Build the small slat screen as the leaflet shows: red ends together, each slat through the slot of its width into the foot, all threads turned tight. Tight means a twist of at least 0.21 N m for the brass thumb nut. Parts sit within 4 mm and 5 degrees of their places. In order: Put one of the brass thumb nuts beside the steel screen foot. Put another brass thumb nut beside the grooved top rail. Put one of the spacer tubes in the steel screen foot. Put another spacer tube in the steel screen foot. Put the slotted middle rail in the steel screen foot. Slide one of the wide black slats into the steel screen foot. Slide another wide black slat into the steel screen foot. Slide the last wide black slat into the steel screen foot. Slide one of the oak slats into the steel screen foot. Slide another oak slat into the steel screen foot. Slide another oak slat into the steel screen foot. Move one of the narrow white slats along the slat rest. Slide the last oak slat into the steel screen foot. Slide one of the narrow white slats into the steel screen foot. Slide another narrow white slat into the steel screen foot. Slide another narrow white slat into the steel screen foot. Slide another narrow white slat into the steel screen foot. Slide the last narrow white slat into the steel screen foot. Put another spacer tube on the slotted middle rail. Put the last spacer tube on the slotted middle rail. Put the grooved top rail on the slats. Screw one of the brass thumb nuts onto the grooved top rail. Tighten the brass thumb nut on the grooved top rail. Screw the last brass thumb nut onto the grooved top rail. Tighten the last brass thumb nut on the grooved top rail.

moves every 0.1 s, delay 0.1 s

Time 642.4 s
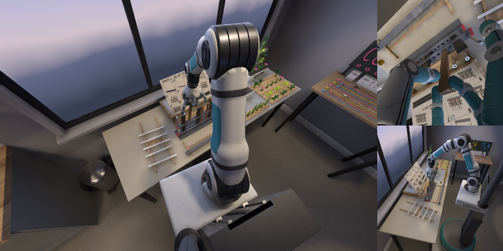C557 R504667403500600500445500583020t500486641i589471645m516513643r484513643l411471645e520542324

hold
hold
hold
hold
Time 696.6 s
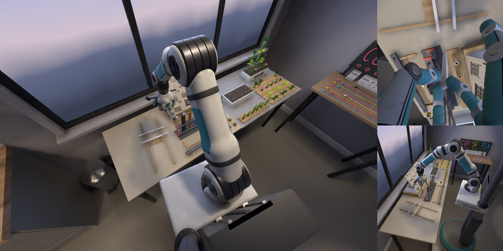C557 R465676401499600500557500582014t500489642i589471645m512512645r488511645l408470644e503550330

R531489511500482500500l501500500
R531489511501482499500l502501501
R531489512501482499500
R531488512500482500500
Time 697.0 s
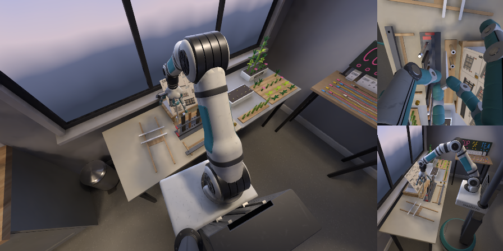C557 R478672407500600500532500595014t500489642i589471645m512512645r488511645l409471644e509548330

R531488511500482500500
R531489511500482500500
R530489511500481500500
R530489510500481499500
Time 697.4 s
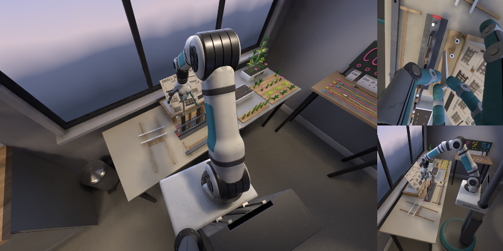C557 R491667412499600500505500600014t500489642i589471645m512512645r488511645l411471645e515547331

R529490507500482499500
R528491503500482500500
R526492498500482500500
R523493494500483500500
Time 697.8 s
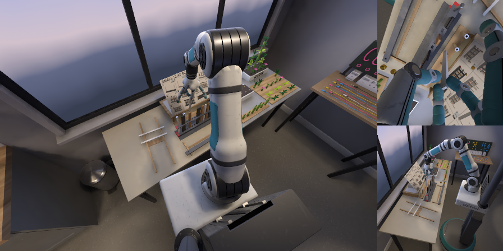C557 R504663416500600500476500597014t500489642i589471645m512512645r488511645l411471645e520546331

R519496490500484500500
R516497488501486500500
R513498488500489499500
R509498490500492499500
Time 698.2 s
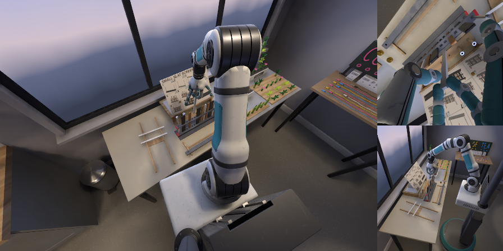C557 R512661412499600500453499588014t500489642i589471645m512512645r488511645l411471645e524543327

R506499493500495500500
R504499495500497500500
hold
hold
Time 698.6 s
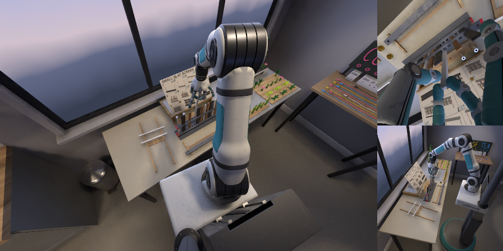C557 R515661409500600500445500583014t500489642i589471645m512512645r488511645l411471645e525542325

hold
hold
hold
R500500498
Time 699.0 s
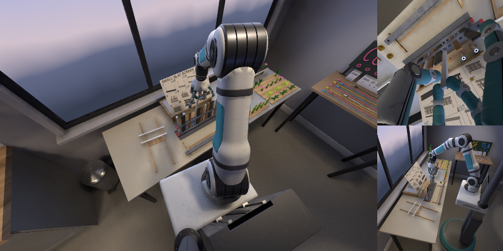C557 R515661409500600500445500583014t500489642i589471645m512512645r488511645l411471645e525541325

hold
hold
hold
hold
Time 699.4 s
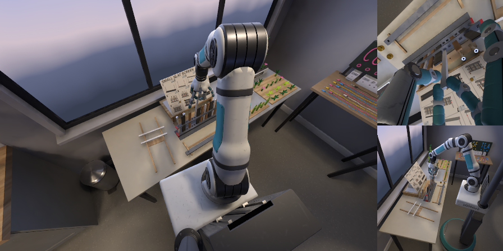C557 R515661409500600500445500583014t500489642i589471645m512512645r488511645l411471645e525541325

hold
hold
hold
hold
hold
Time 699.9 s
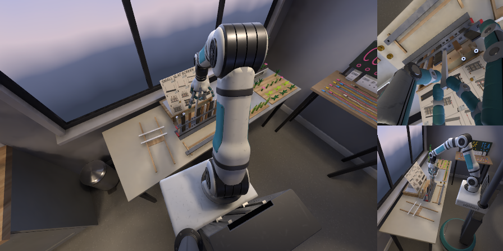C557 R515661409500600500445500583014t500489642i589471645m512512645r488511645l411471645e525541325

hold
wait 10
R500504499
R500508499
R500511499
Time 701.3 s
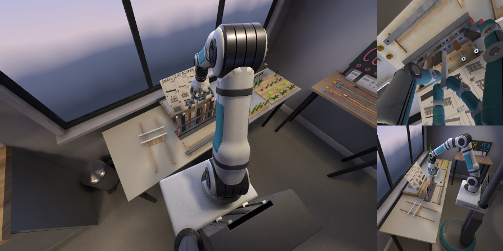C557 R515662409500600500445500583014t500489642i589471645m512512645r488511645l411471645e525542325

R500513498
R500512498
R500509499
R499507502
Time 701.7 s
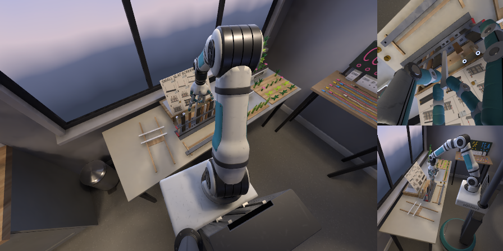C557 R515668409500600500445500583014t500489642i589471645m512512645r488511645l411471645e524543328

R497505505
R498502504
R500500501
hold
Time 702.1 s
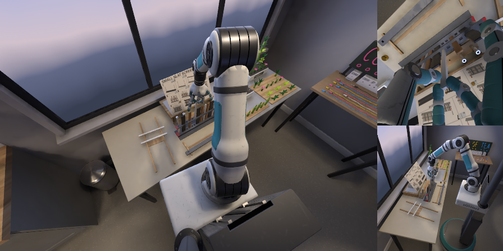C557 R514670411500600500445500583014t500489642i589471645m512512645r488511645l411471645e524545330

hold
hold
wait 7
R498502502499499500500
R497506505498499500500
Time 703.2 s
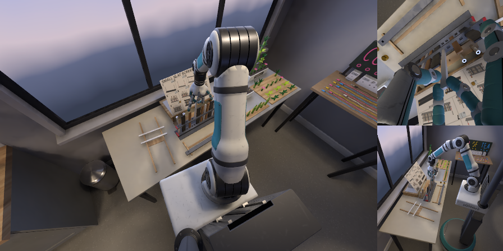C557 R514670411500600500445500583014t500489642i589471645m512512645r488511645l411471645e524545330

R497516506498499499500
R497526505498499499500
R499534502
R501536500
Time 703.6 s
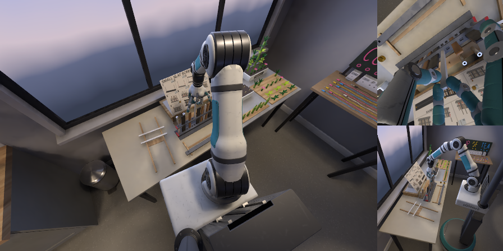C557 R512677413501600497443504582014t500489642i589471645m512512645r488511645l411471645e522550337

R501531498
R501524498
R501515499
R501509499
